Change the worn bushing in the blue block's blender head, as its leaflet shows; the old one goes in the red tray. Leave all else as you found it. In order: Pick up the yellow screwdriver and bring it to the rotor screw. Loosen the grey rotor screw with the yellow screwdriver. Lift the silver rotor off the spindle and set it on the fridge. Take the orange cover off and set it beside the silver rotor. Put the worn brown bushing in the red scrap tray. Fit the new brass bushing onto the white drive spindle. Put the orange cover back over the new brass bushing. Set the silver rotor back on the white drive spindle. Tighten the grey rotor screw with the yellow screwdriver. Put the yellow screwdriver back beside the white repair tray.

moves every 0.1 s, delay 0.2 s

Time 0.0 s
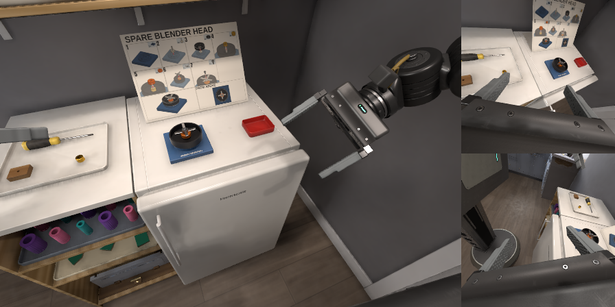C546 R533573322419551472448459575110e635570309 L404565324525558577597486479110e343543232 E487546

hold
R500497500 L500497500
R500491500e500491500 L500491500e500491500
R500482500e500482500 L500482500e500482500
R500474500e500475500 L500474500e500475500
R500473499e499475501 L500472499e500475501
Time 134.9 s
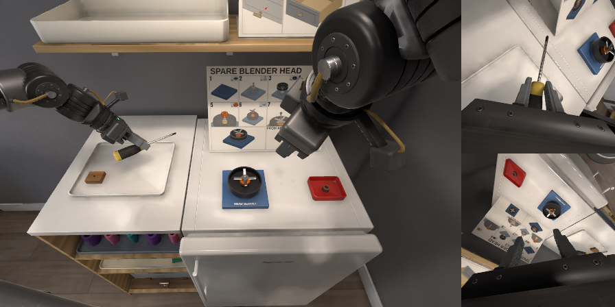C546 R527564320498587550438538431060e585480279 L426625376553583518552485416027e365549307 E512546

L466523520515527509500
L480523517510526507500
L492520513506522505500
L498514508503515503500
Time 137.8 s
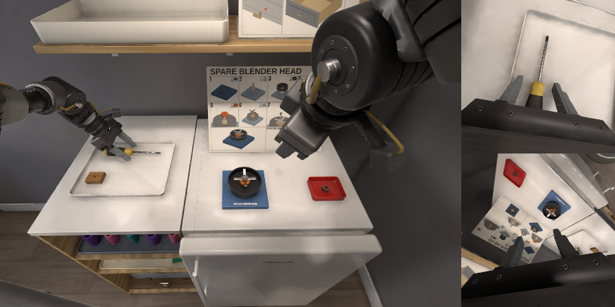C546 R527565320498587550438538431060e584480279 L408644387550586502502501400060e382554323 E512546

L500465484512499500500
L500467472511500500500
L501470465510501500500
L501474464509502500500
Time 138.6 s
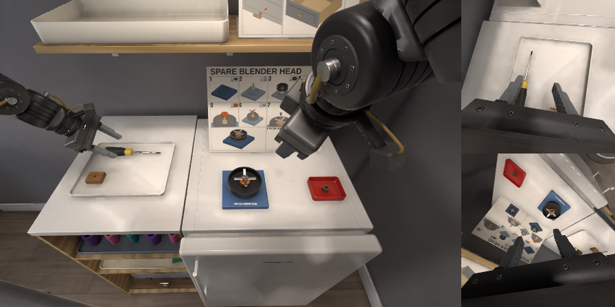C546 R527565320498587550438538431060e584480279 L408622370549583526503529404060e355548292 E512546

hold
L500500500500500500500
hold
hold
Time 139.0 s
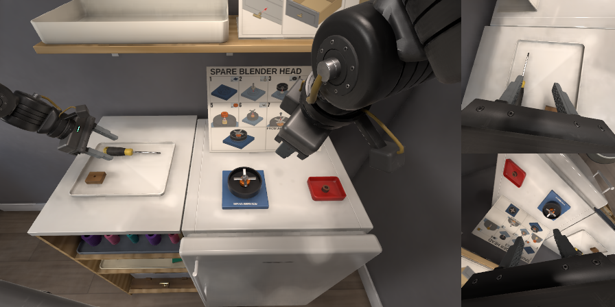C546 R527565320498587550438538431060e584480279 L409620367549582528502531405060e354548290 E512546

hold
hold
hold
hold
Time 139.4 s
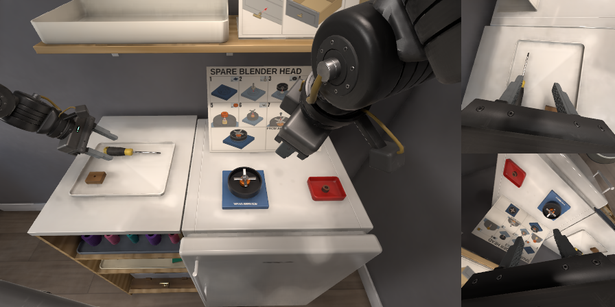C546 R527565320498587550438538431060e584480279 L408620367549582528502531405060e354548290 E512546

hold
hold
hold
hold
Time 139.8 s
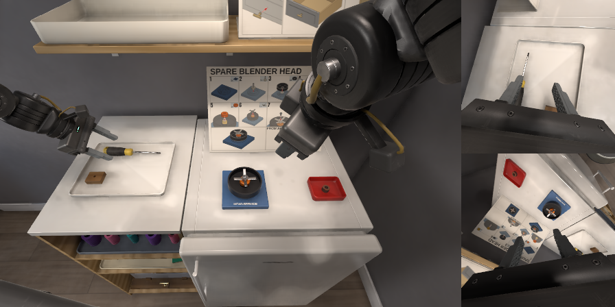C546 R527565320498587550438538431060e584480279 L408620367549582528502531405060e354548290 E512546

hold
hold
hold
hold
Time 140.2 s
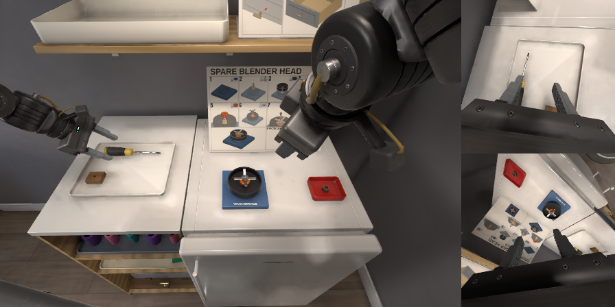C546 R527565320498587550438538431060e584480279 L408620367549582528502531405060e354548290 E512546

done
